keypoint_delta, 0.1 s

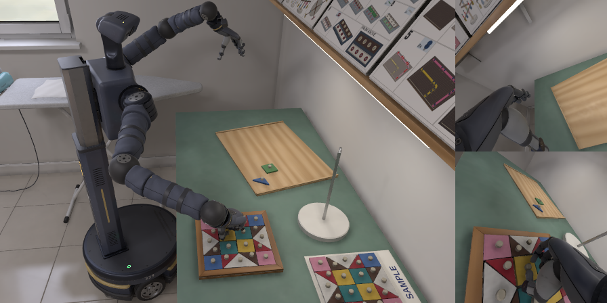R 24 893 838, 2 100 4, 54 -5 84, 9, tips 18 29 107, 18 61 108, 7 45 63, -11 43 56, -22 42 51. L 29 522 1547, 0 100 0, -87 0 -49, 96, tips 15 12 123, 21 -106 124, 4 -106 125, -13 -107 122, -28 -104 102. Base. Camera 1740, 1 56 83, 100 -2 0

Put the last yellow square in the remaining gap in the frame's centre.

R500482498498501497503500504t500498501i499506499m500499506r500499503l500499503 L500500500
